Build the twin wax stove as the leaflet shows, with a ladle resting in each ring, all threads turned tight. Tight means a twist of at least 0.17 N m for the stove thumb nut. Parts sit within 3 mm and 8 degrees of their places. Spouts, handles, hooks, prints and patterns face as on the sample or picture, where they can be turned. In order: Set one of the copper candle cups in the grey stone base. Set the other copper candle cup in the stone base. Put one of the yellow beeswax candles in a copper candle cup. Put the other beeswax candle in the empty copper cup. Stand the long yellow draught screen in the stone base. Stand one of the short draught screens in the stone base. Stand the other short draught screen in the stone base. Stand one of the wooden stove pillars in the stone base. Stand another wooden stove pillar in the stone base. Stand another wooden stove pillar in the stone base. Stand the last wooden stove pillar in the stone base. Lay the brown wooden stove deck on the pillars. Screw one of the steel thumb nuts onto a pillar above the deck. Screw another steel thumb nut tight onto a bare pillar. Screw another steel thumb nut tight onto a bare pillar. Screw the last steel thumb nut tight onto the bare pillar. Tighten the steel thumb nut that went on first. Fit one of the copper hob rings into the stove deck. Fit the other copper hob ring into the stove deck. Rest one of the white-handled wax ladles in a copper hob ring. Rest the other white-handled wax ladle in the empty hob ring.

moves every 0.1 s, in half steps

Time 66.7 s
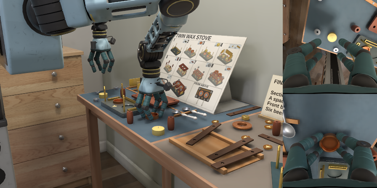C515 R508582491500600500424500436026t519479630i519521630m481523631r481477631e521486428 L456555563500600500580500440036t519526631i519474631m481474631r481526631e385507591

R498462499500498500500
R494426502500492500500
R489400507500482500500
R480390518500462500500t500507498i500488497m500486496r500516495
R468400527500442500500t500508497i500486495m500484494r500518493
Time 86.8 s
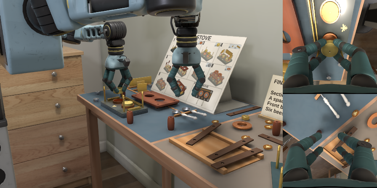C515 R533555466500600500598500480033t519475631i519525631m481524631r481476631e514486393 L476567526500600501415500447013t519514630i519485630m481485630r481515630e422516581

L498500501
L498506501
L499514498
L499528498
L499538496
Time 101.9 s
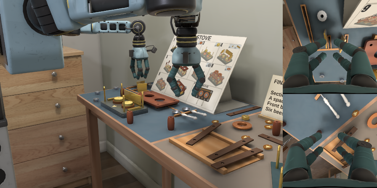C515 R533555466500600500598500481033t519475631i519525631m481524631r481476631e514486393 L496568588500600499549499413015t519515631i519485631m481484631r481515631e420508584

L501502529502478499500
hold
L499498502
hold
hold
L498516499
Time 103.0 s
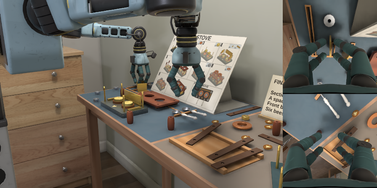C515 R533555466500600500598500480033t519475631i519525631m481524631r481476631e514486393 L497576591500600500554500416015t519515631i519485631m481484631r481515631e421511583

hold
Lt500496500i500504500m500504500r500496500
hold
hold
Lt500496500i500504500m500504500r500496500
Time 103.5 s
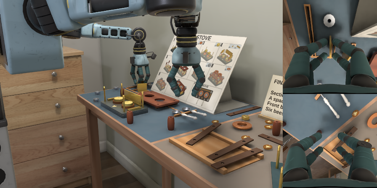C515 R533555466500600500598500480033t519475631i519525631m481524631r481476631e514486393 L497576591500600500554500416008t519512631i519488631m481488631r481512631e421511583

Lt500496500i500504500m500504500r500496500
Li500504500m500504500r500496500
Lt500496500i500504500m500504500r500496500
Lt500501500i500499500m500502500r500498500
Lt500496498i500507497m500506497r500494497
Lt500492496i500514493m500513493r500487493
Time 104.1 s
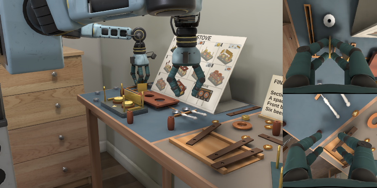C515 R533555466500600500598500480033t519475631i519525631m481524631r481476631e514486393 L497576591500600500554500416002t519509631i519490631m481491631r481509631e421511583

Lt500488494i500519490m500518490r500482490
hold
hold
L498482499
L493466496
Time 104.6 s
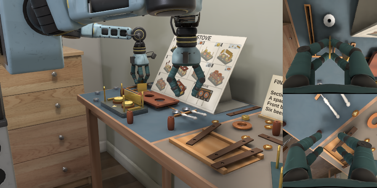C515 R533555466500600500598500481033t519475631i519525631m481524631r481476631e514486393 L497575591500600500554500416000t519507630i519493630m481493630r481507630e421511583

L469454475
L439454450
L412460426
L397470415
L390476411
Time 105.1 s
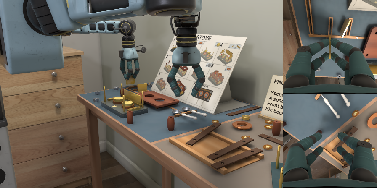C515 R533555466500600500598500480033t519475631i519525631m481524631r481476631e514486393 L485567581501600501554500416000t519507630i519493630m481493630r481507630e408508589

L391480407
L399478400499502502500
L413478390
L443480378
L476482370
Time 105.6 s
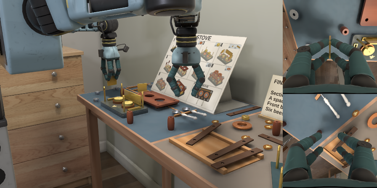C515 R533555466500600500598500480033t519475631i519525631m481524631r481476631e514486393 L466563557501600501553501415000t519507630i519493630m481493630r481507630e396507591

L508484366
L527490373e601516476
L527506404
L517522440
L505522472
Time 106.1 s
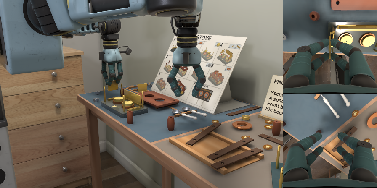C515 R533555466500600500598500481033t519475631i519525631m481524631r481476631e514486393 L470563537500600501553501415000t519507630i519493630m481493630r481507630e412511587

L499514490
hold
hold
hold
L500508500495500505500
L500516500492500510500
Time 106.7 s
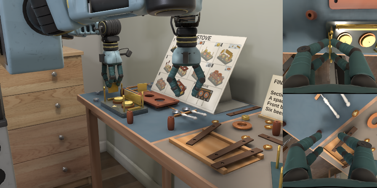C515 R533555466500600500598500480033t519475631i519525631m481524631r481476631e514486393 L470565536499600500553500415000t519507630i519493630m481493630r481507630e413512586

L500524500489498513500
L499524498491498515500
L498522499494498510500
L498516499
L498510501
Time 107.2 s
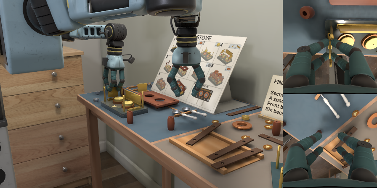C515 R533555466500600500598500480033t519475631i519525631m481524631r481476631e514486393 L470570536491599495554500416000t519507630i519493630m481493630r481507630e414514585

L498506501
L501504502
L503502503
L505500503
hold
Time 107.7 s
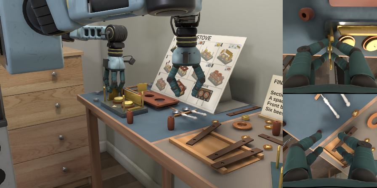C515 R533555466500600500598500480033t519475631i519525631m481524631r481476631e514486393 L471571536491599494554500416000t519507630i519493630m481493630r481507630e414514585

L498500501503500495500
L495502497507500488500
L493504496511500485500
L490506494511500485500
L492506494
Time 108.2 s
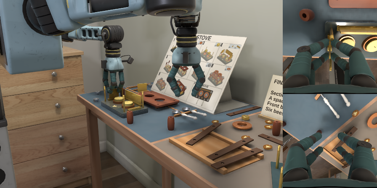C515 R533555466500600500598500480033t519475631i519525631m481524631r481476631e514486393 L470571536498600499554501416000t519507630i519493630m481493630r481507630e413514585

hold
L495502497
L498502499499500498500
hold
L498500499
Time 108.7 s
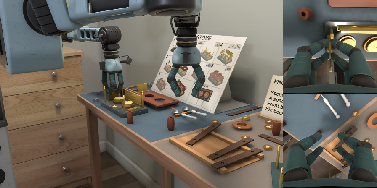C515 R533555466500600500598500480033t519475631i519525631m481524631r481476631e514486393 L470572535500600500554500416000t519507630i519493630m481493630r481507630e412515586

hold
hold
L498498501t500495498i500509496m500509496r500491496
L498496501t500501500i500501500m500499500r500499500
Lt500502500i500498500m500498500r500502500
L498496499t500504500i500496500m500496500r500504500
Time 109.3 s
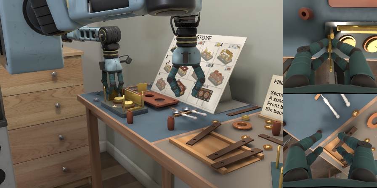C515 R533555466500600500598500480033t519475631i519525631m481524631r481476631e514486393 L470572535500600500554500416002t519509630i519491631m481491631r481508631e412514586

L498496499t500504500i500495500m500496500r500505500
L498492499
L498480501t500503500i500497500m500497500r500503500
L501464502i500497500m500498500r500503500
L508438514500504500500t500502500m500498500
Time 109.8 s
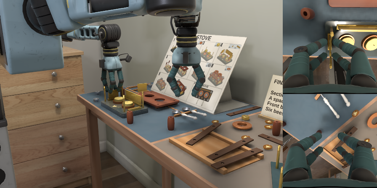C515 R533555466500600500598500480033t519475631i519525631m481524631r481476631e514486393 L470569535500600500554500416011t519514630i519486631m481486630r481513631e412513586

L519422534500508500500t500501501
L539438562500514500500t500501501
L556470587500518500500
L566504603500522500500
L570524610500524500500
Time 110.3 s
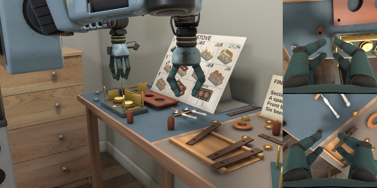C515 R533555466500600500598500480033t519475631i519525631m481524631r481476631e514486393 L477559546500600500547500412014t519515631i519485631m481485631r481515631e412508587

L572532609502524499500
L570534610502524499500
L569534606501524498500
L564532603501522498500
L553526583501518498500
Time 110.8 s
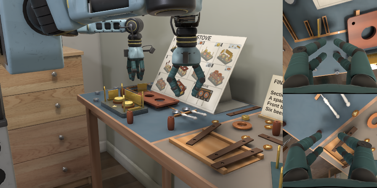C515 R533555466500600500598500481033t519475631i519525631m481524631r481476631e514486393 L493566570499600499530499405014t519515631i519485631m481485631r481515631e418509585

L538520560503514497500
L521512532
hold
hold
L498500501
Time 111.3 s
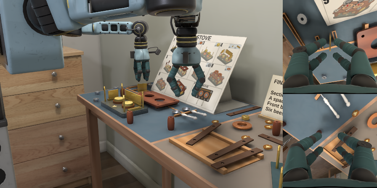C515 R533555466500600500598500481033t519475631i519525631m481524631r481476631e514486393 L499569578500600500524500403014t519515631i519485631m481485631r481515631e422509583

hold
hold
L498516499
L498532499
L498542499
L498538501500500500500
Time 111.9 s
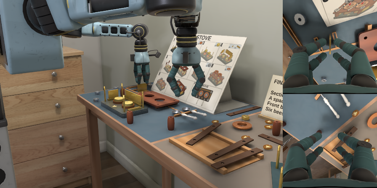C515 R533555466500600500598500480033t519475631i519525631m481524631r481476631e514486393 L499572578500600500524500403014t519515631i519485631m481485631r481515631e422511583

L498526501
hold
hold
Lt500495500i500504501m500504501r500496501
hold
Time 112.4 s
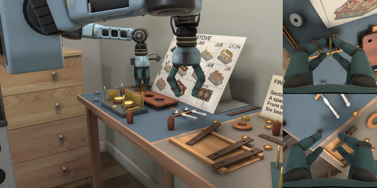C515 R533555466500600500598500481033t519475631i519525631m481524631r481476631e514486393 L499576578500600500524500403014t519515631i519485631m481485631r481515631e422512582

Lt500495500i500504500
Lt500495500i500506500m500505500r500495500
Lt500495500i500506500m500506500r500494500
Lt500495500m500506500r500494500
Lt500499499i500502499m500502499r500498499
